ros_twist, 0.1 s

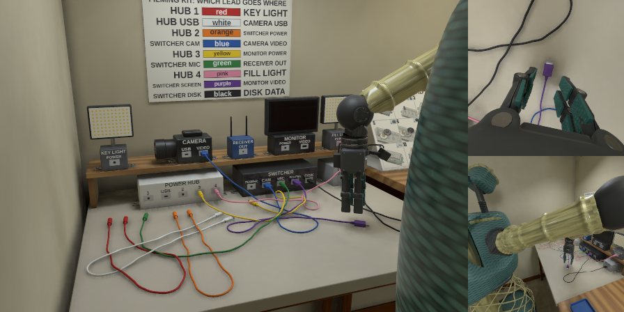R 502 -363 62, -5 -2 -100, -43 90 0, 45. Base. Camera 21 451 431, 73 -63 -26, -65 -76 -1

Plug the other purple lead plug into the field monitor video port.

twist: {linear: {x: -0.007, y: 0.003, z: -0.111}, angular: {x: 0.01, y: -0.01, z: 0.26}}
gripper: {position: 0.028}
cmd_vel: {linear: {x: 0.000, y: 0.000}, angular: {z: 0.00}}
